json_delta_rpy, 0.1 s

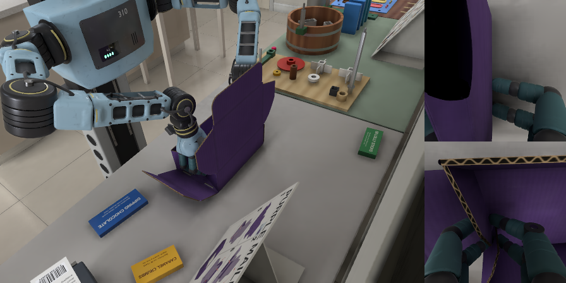R 463 -87 831, 14 6 -99, 3 100 6, 0, tips 19 -18 134, 19 -1 124, -19 6 129, -19 -9 129. L 472 127 793, 1 -2 -100, 1 100 -2, 5, tips 19 3 107, 19 -19 106, -19 -19 107, -19 2 106. Base. Camera 903 -520 1486, -49 55 -67, 79 61 -8

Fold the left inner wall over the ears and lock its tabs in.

{"left": {"position": {"x": 0.3, "y": 0.1, "z": 6.8}, "rotation": {"roll": 0.5, "pitch": 0.1, "yaw": -0.1}, "grip": 0.00}}
